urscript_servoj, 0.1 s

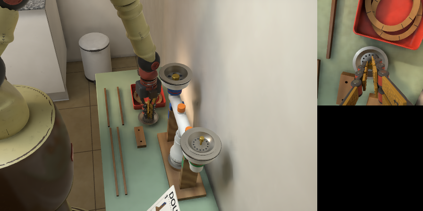R joints -26 34 45 83 0 18 100, 501 227 38, -1 -1 -100, 96 28 -1, 9. Torso joints 419. Camera 351 -675 1011, 15 69 -71, 98 -19 2
servoj([-0.4482, 0.5919, 0.7834, 1.4507, -0.0006, 0.3223, 1.7394])
rq_move(237)
set_torso([0.419])

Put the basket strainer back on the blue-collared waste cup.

servoj([-0.4509, 0.5398, 0.7756, 1.4855, -0.0005, 0.3466, 1.7421])
rq_move(255)
